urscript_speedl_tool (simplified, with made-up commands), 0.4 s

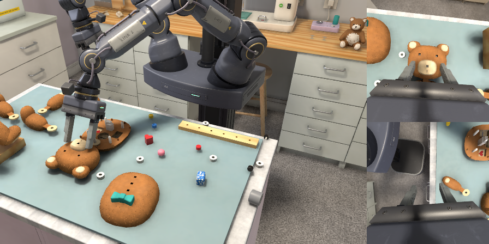R -306 469 1091, 29 95 -9, -32 1 -95, 58. L -292 543 707, -20 86 -46, -92 0 39, 63. Base. Camera 625, 0 56 83, 100 0 0

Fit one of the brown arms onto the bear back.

right: speedl(in_tool([-0.047, 0.149, 0.077, 0.45, 0.12, -1.31]), a=5)
right: rq_move(120)
left: speedl(in_tool([0.036, -0.047, -0.070, -0.01, -0.07, 0.03]), a=5)
left: rq_move(108)
set_base([0.000, 0.000, 0.000])
